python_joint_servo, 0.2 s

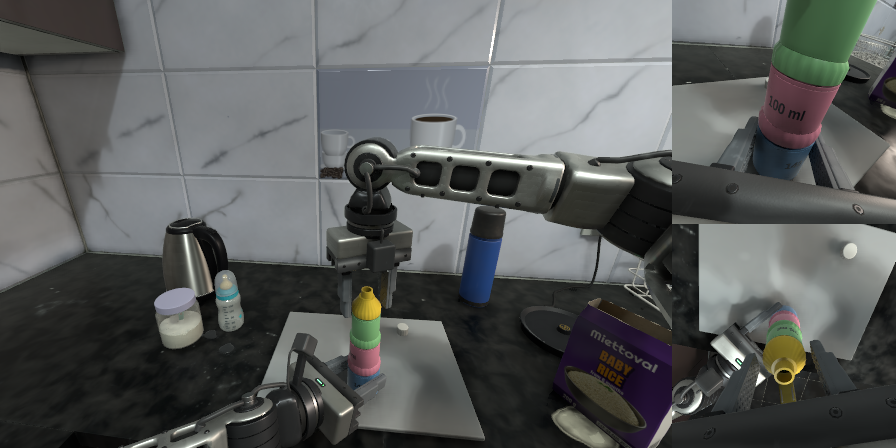R joints 112 46 -99 99 -74 94 54, 448 -205 179, 0 0 -100, -2 -100 0, 56. L joints 63 10 -93 90 3 -15 -117, 448 -208 41, 37 -89 -26, -93 -38 0, 52. Torso joints 346. Base. Camera 127 -33 439, 88 -34 -35, -36 -93 0
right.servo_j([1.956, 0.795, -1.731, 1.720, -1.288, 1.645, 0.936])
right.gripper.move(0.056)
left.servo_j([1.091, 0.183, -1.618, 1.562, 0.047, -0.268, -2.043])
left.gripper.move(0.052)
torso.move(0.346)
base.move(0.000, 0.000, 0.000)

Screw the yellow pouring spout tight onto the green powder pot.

right.servo_j([1.915, 0.803, -1.679, 1.723, -1.312, 1.672, 0.428])
left.servo_j([1.093, 0.182, -1.622, 1.559, 0.051, -0.268, -2.042])
left.gripper.move(0.042)
